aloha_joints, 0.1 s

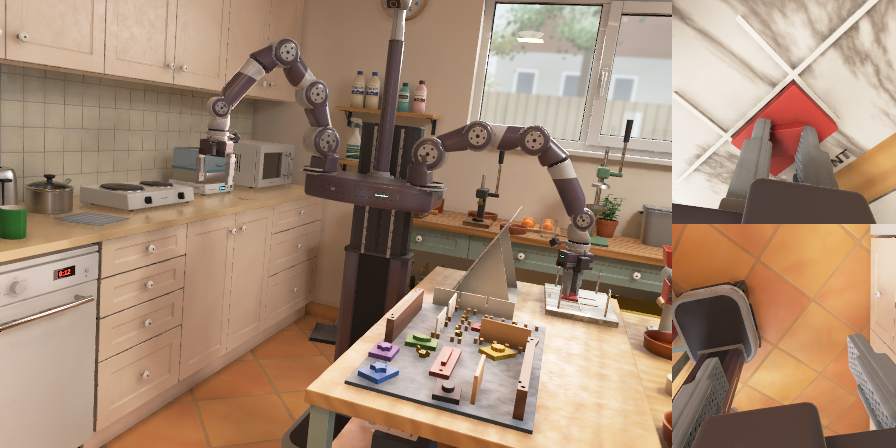R joints 43 18 14 110 0 38 -43, 322 -432 263, 0 0 -100, 0 -100 0, 94. L joints 93 64 13 73 0 31 -55, 40 664 46, 0 0 -100, 61 -79 0, 22. Torso joints 866. Base. Camera 1900 574 486, -92 -34 -18, -36 93 10
[1.614, 1.110, 0.221, 1.267, 0.002, 0.540, -0.963, 0.23, 0.750, 0.318, 0.236, 1.918, -0.002, 0.669, -0.748, 1.00, 0.866, 0.000, 0.000, 0.000]

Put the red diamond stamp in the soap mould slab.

[1.612, 1.111, 0.221, 1.266, 0.001, 0.543, -0.960, 0.39, 0.750, 0.318, 0.237, 1.918, -0.002, 0.669, -0.748, 1.00, 0.867, 0.000, 0.000, 0.000]
